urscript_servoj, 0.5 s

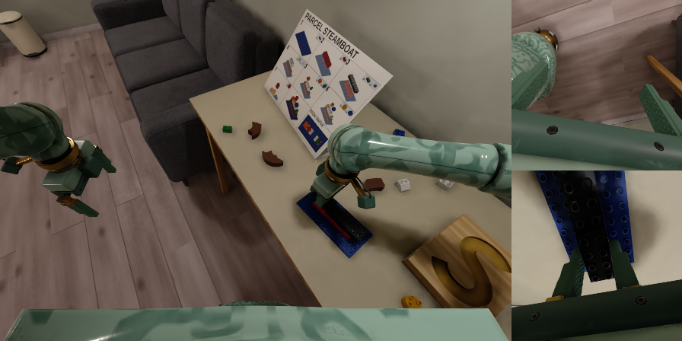R joints 69 44 -89 112 95 -98 62, 402 -185 53, -1 -1 -100, -61 79 0, 30. L joints 70 75 -81 115 104 -93 -20, 396 374 112, 1 1 -100, 100 1 1, 110. Torso joints 335. Base. Head 0 56. Camera 138 0 579, 56 0 -83, 0 -100 0
servoj([1.2115, 0.7688, -1.5565, 1.9477, 1.6517, -1.7025, 1.0745]) # right
rq_move(184) # right
servoj([1.2192, 1.3014, -1.4058, 2.0022, 1.8072, -1.6216, -0.3561]) # left
rq_move(0) # left
set_torso([0.335])
set_base([0.000, 0.000, 0.0000])
set_head([-0.0007, 0.9786])

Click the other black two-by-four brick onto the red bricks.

servoj([1.2017, 0.7678, -1.5581, 1.9430, 1.6376, -1.6932, 1.0696]) # right
rq_move(207) # right
set_base([0.000, 0.000, 0.0005])
